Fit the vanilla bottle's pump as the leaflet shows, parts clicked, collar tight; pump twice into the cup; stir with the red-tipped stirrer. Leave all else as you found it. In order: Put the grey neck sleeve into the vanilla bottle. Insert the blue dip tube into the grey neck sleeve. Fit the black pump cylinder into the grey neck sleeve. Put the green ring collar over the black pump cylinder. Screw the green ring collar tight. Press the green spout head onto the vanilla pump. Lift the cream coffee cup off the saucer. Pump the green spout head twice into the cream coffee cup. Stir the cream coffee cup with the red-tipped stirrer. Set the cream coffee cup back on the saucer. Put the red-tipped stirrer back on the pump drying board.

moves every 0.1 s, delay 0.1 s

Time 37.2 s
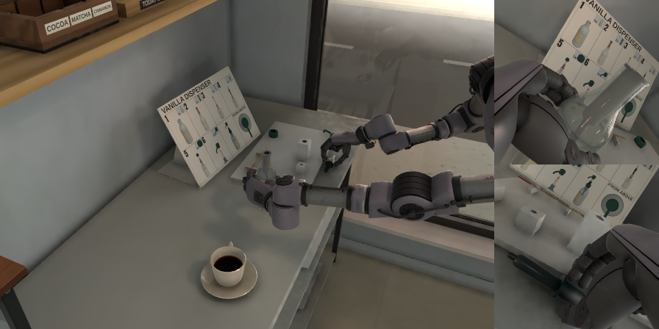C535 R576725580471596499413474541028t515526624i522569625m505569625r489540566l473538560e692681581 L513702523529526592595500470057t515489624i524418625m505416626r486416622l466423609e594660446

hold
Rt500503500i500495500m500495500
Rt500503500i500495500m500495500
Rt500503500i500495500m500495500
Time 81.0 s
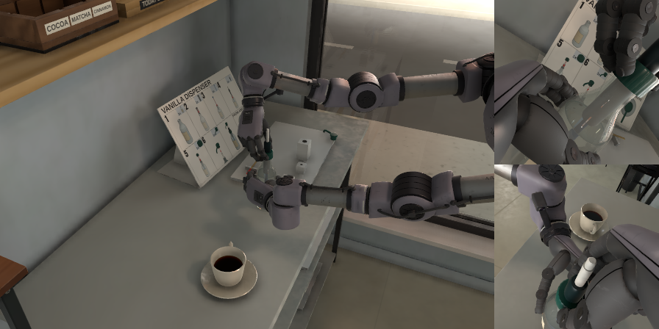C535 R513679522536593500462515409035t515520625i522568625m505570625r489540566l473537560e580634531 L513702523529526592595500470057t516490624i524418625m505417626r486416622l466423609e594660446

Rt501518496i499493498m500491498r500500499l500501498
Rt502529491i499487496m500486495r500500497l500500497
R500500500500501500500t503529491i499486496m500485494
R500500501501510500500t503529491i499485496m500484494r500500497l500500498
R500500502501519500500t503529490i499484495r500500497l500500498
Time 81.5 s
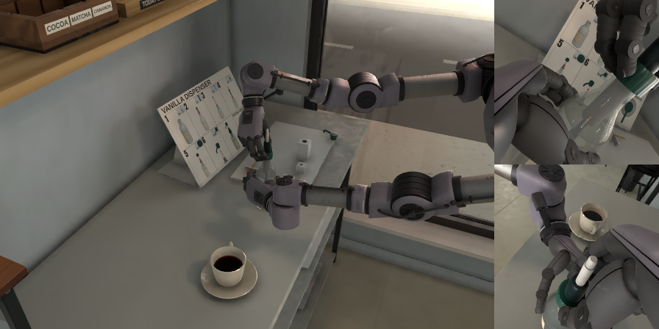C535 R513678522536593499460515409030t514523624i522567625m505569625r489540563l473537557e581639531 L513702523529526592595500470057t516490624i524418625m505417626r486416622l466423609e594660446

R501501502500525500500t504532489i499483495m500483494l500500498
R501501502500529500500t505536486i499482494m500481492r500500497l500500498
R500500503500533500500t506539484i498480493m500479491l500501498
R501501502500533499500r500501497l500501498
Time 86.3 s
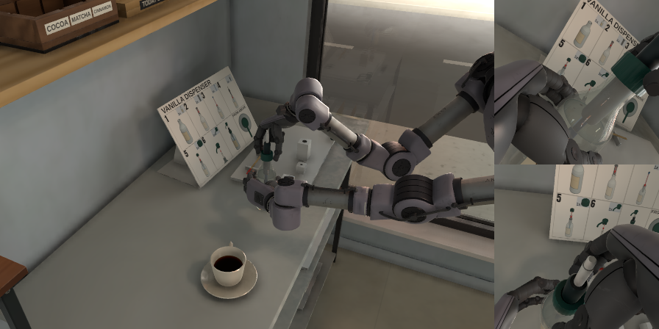C535 R513679523489593466428515567060t511501623i523575625m505576625r489541564l473538559e602677512 L513702523528526592596500471056t517490624i524420625m505418625r486416622l465422609e595662446

R499498499499490501500t504515501 Li499514498r500503500
Rt503509500
Rt502504500
Rt501500500i500498500m500497500
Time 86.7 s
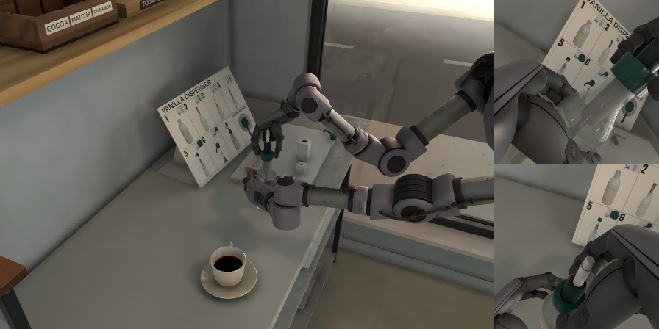C535 R513679523493593464419515556044t514517624i523575625m505575625r489540566l473538559e602677514 L514702523528526592596500471056t516490624i523420625m505418625r486416622l465422609e595661446

Rt500503500i500496500m500495500
Rt500505500m500495500
Ri500496500m500495500
Rt500499500i500496500m500495500
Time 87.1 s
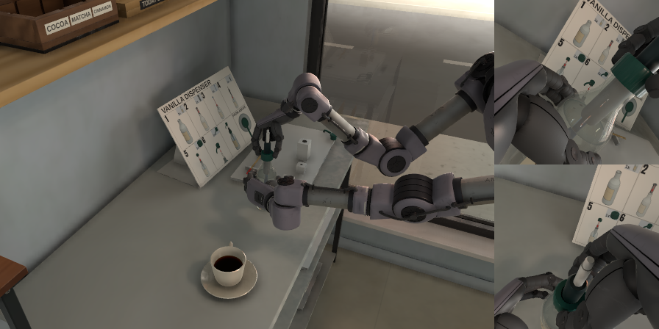C535 R513679523493593464418515556037t515519624i523571625m505570625r489540566l473538559e602677514 L514702523528526592596500471056t516490624i524420625m505418625r486416622l465422609e595661446

Rm500495500
Ri500496500m500495500 Lt501468494i499514498
Rm500501500
Ri500496501
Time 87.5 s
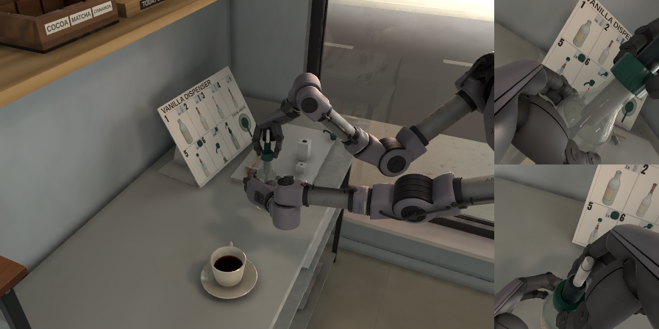C535 R513679523493593464418515556035t515517624i522567625m505566626r489540566l473538559e602677514 L514702523528526592596500471056t516490624i523420625m505418625r486416622l465422609e595661446

Rt501506500i500499500m500497499
Rt502522496i499492497m500488496r500500498l500500499
Rt503535489i499484494m500482493r500500497l500500497
R500500500500504500500t504539485i499481493m500481491r500500497
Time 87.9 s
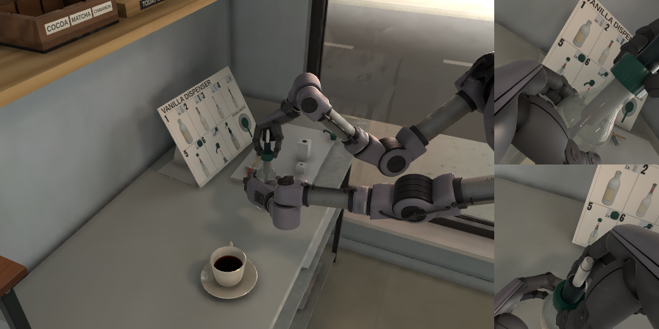C535 R513679523493593464418515556031t515520624i522566625m505565625r489540565l473538559e602677514 L514702523528526592596500471056t516490624i523420625m505418625r486416622l465422609e595661446

R501500500500515500500t503530491i499486496m500485494r500500497l500500498
R501500499500525500500t504529491m500484493r500500497l500500498
R501500499500529500500t507533489i499484495m500482492r500500497l500500498
R501500500500530500500t510537487i499482494m500480491r500501497l500500498
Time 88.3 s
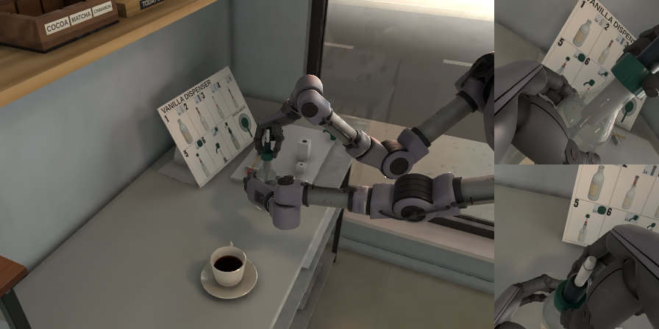C535 R513679523484593467434515574029t509521624i522565625m505565626r489540560l473538555e603677507 L514702523529526592595500470056t515490624i523420625m505418625r486416622l465421609e595661446

R501500500500530499500t513538486i499482493m500479490r500501497l500501498
R501501500500530499500t516538486m500478489l500501498
R501501500500530500500t520538486r500501498l500501498
R501501499500531500500
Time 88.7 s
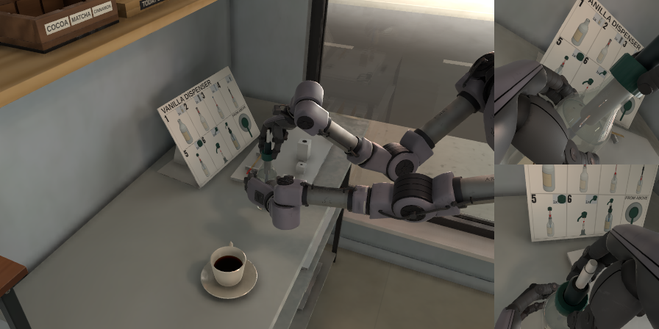C535 R514679524473593476469515594026t505523623i522564625m505563625r488541557l473539553e603674501 L514702523530526592595499470056t515489624i524419625m505417626r486415622l465421609e594661446

R500501498500531500500m500486493r500501499l500501499 Lt500471495i499517498m500512498r500504499l501504501
R499501499501526500500t511535486i498476491m500494499r500501499l500501499 Lt497473495i499520497m500514497
R498501500501515500500t506533485i498476492m500496501
Rt506532486i498476492m500496500 Lt494474495i499522497r500505500l501501500
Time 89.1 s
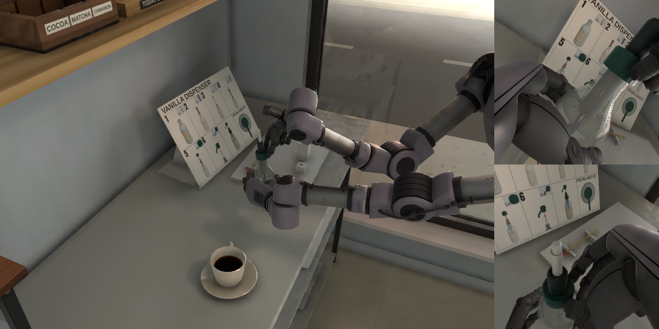C535 R514678523465593488507515599006t513534622i522565625m505544617r488543556l472540551e600669498 L513702523529526592596498471055t519486624i524415625m505415626r486415622l466423610e594660446

Rt507532486i498475492m500495499
Rt508532485i498475491m500493497
R498502501499503500500t509533484i498474490m500491496
R498502500499512500500i498474490 Lt493473494i499520497l501501500
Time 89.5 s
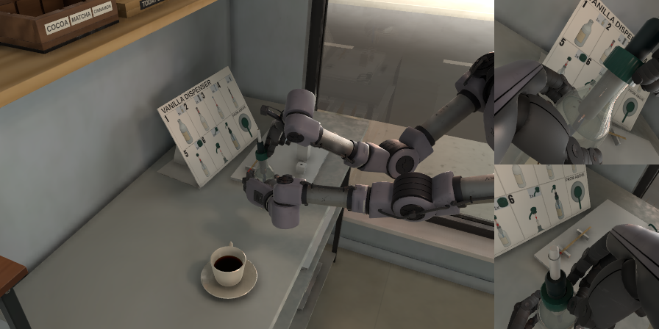C535 R514678523465593490509514599002t510536622i522562626m505545619r488543555l472540551e600669499 L513701523529526592596498471055t519486625i524416625m505416625r486416622l466423610e594660446

R498502499500520500500t509534484i498474490m500490496
R498502498500524500500m500490495 Lt493473494i499520497l502501500
R498501499500521500500t509533483i498481491m500488493 Li499521497l502501500
R498501500500512500500t508531484i499487494m500485492 Li499521497l502501500
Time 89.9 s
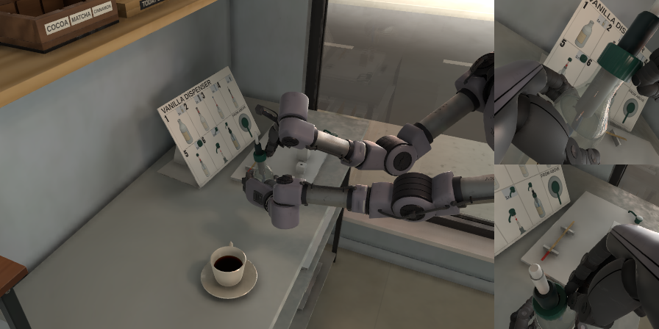C535 R515679523463593499536515592000t512541621i520547622m505547622r488543555l472540551e596663498 L513701522528526592596498471055t517486624i524416625m505416625r486416622l466423610e594660446

Rt508528486i499489495m500486493 Li499521497l502501500
R497501501t503497503i501508503m500504503r500497511l501497509 Li499521497l502501500
Rt503501503 Lt494474494i499521497l502501500
Rt504496502i501510502m500509501 Li499521497l502501500
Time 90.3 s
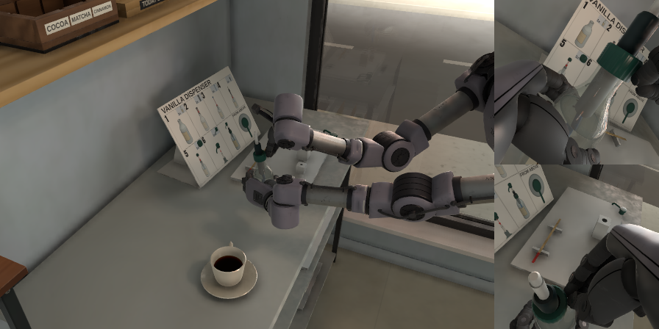C535 R515678523464593502542515590000t511540623i521550624m505549624r489540562l473538556e596663499 L513701522528526592596498471055t517485624i524416625m505415625r486416622l466423610e594660446

R497502501500498500500t505491502i501509501m500510501 Lt494475495i499521497l502501500
R497502501500497500500t506485501i501510500m500511500 Li499521497l502501500
R497502501500496500500t507479501i501510500m500511500 Li499521497l502502500
R497502501500504501500t508475501i501511500m500511500 Li499521497l502502500
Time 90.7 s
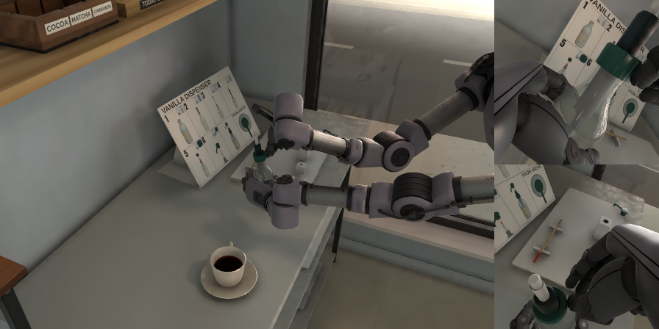C535 R515679523464593501539514591010t511537623i522562625m505562625r489540566l473537560e596663499 L513701522528526592596498471055t516486624i524416625m505415625r486416622l466423610e594660446

R497501500500519501500t509473500i501511500m500511500 Li499521498l502501500
R497500500500520501500t510480499i501508500m500508500 Lt499476495i499517498m500510498r500505499l502503500
R496499500500510501500t511483500 Li499516498l502503500
Rt512485501
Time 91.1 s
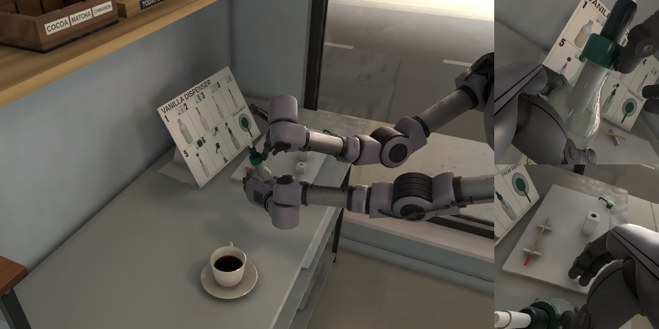C535 R515679523465593507555514582043t511517622i523574625m505574625r489540566l473537560e593659499 L513701522529525592596498471050t514484624i524418625m505419625r486418621l466424609e594660446

Rt513488501
Rt513490502
Rt513491502
Rt513492501
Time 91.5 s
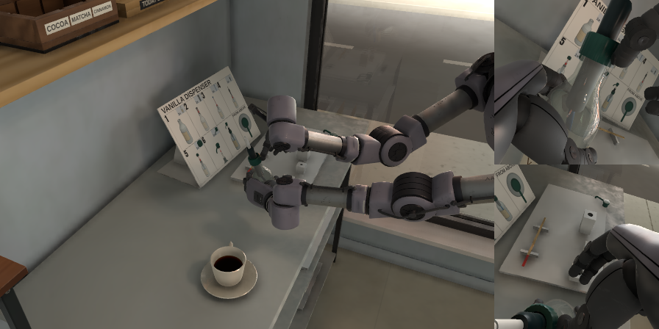C535 R515679523465593508555514582046t513514623i523575625m505575625r489540566l473537560e593659499 L513701522530525592595497470050t514483624i524417624m505419625r486419621l466425609e594660446

Rt513493501 Lt498477496i499517499r500504500l501502500
Rt513493501
R496499502499497501500t513486500i501506500m500506500
R497498502499490501500t513481500i501510500m500510500
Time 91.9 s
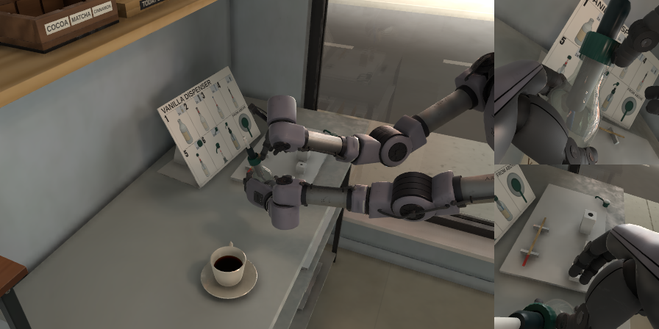C535 R515679523465593507555514582045t515516624i523575625m505575625r489540566l473537560e593659499 L513701522530525592595497470050t516483624i524417624m505419625r486419622l466425609e594660446

R497498502499484502500t512476499i501512500m500512500
R498499502500481502500t511475497i501511500m500511500 Lt497477495i499519498m500510498r500505499
R499500502500481501500t507479496i501510500m500511500 Li499519498
R500500502500481500500t496496500m500507500 Lt500473494i500515498m500507498l500501500
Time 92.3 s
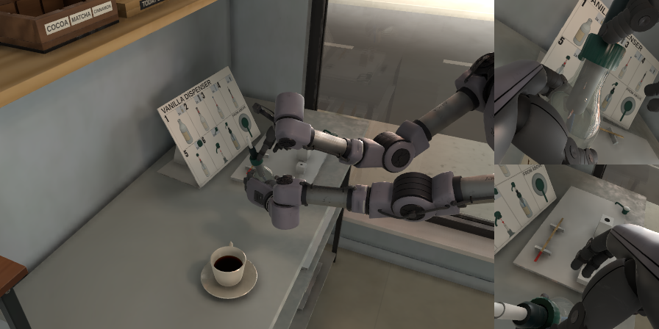C535 R515679523463593498533516593086t526490622i524590625m505590625r489540566l473537560e598666498 L514701523529525592595498470050t513486624i523421624m505421625r486420621l466425609e594661446

R500500502500480500500t491509502 Lt501472494i500513498r500503500
R500500502500481500500t490513503
R500500502500481500500
R499500502501480500500
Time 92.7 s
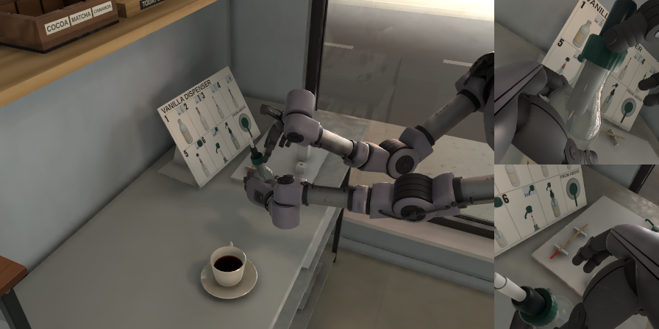C535 R515678523465593487506516599085t517496624i525595625m505595625r489540566l473537560e601671499 L513701523529526592596499471050t514486624i523421624m505421625r486421621l466426609e595661447

R498500502501480500500t499502500
R498500503500480500500
R498500503500480500500
R498499502500480501500 Lt501473495i500514499m500506499r500503500l499500500
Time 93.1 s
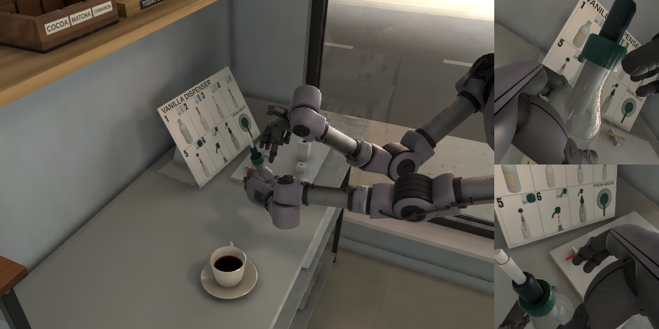C535 R514679524470593478477515596082t515498624i525595625m505595625r489540566l473537560e603674502 L513701523528526592596499471050t514486624i523421624m505421625r486421621l466426609e595661447

R497499501500481500500
R497500501500481500500
R496499501500481500500
R497500500500481500500
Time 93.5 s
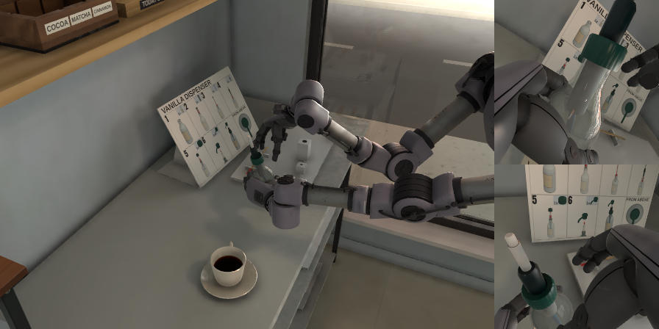C535 R514679524477593471451515586082t515498624i525595625m505595625r489540566l473537560e603676506 L513701523528526592596500471050t515486624i523421625m505421625r486421621l466426609e595661447

R497499500500485501500
R498500500500492501500
hold
hold
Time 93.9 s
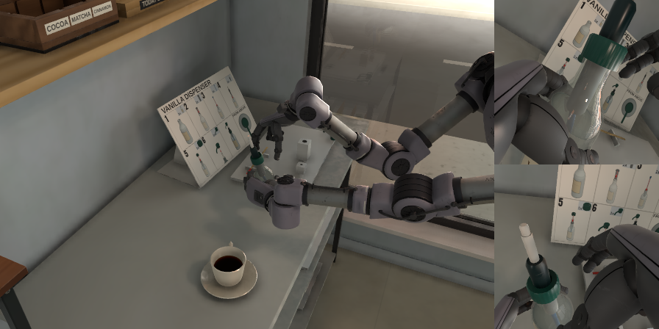C535 R513678524482593468437514576082t515498624i525595625m505595625r489540566l473537560e603677508 L513701523528526592596500471050t515486624i523421625m505421625r486421622l466426609e595661446

L500500500499501503500
L500499500498501505500
L500499499498501507500
L501499500498502509500
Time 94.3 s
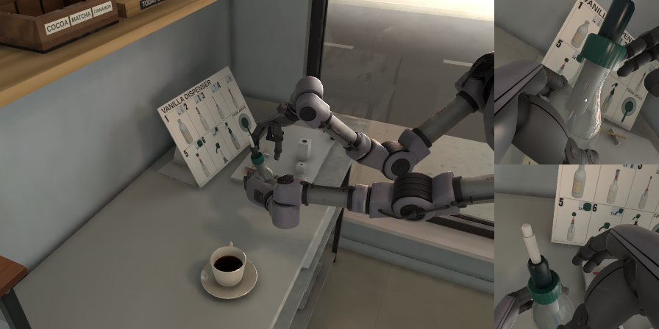C535 R513678524482593468437514577082t515498624i525595625m505595625r489540566l473537560e603677508 L513701523528529592595503470050t515486624i523421625m505421625r486421622l466426609e595662447

L500499500497502510500
L499500500497502510500t501472494i500514498r499503499
L500501500497502510500
L500502499497501509500
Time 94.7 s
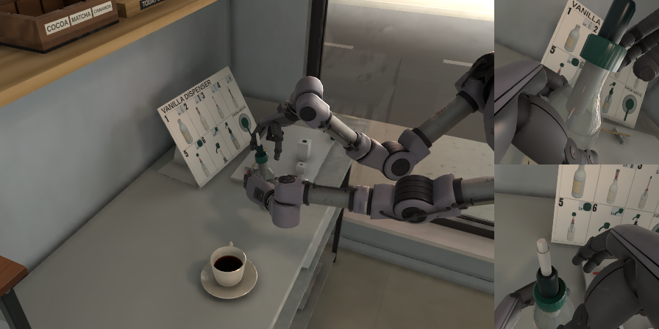C535 R513678524482593468437514577082t515498624i525595625m505595625r489540566l473537560e603677508 L514702523527535590593514467050t515486624i523422625m505421625r486421621l466426609e595662447

L500502499498501508500i500513499r499503500
L500502499499501506500
L499502498499501504500
L499502498
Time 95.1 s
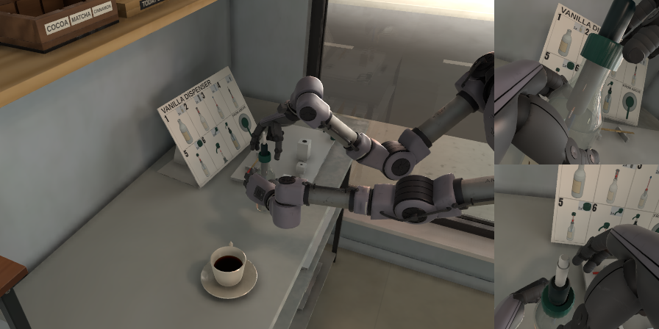C535 R513678524482593468437514577082t515498624i525595625m505595625r489540566l473537560e603677508 L514703523524540589591522465050t515486624i523421625m505421625r486421621l466426609e595662447

L500502499
hold
Li500514498r499503500
hold
